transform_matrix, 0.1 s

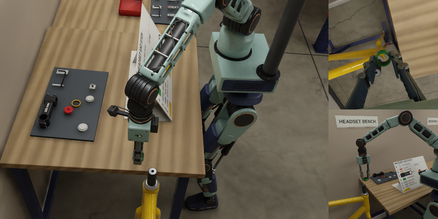R 399 469 204, 0 0 -100, -9 -100 0, 35. Base. Camera 427 1128 1167, -9 -65 -75, -100 5 8
matrix: 0.996 -0.092 0.004 0.399 -0.092 -0.996 0.001 0.469 0.003 -0.001 -1.000 0.204; gripper: 0.035
base: 0.000 0.000 0.000

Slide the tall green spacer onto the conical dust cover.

matrix: 0.996 -0.092 0.002 0.367 -0.092 -0.996 0.004 0.498 0.002 -0.004 -1.000 0.199; gripper: 0.000
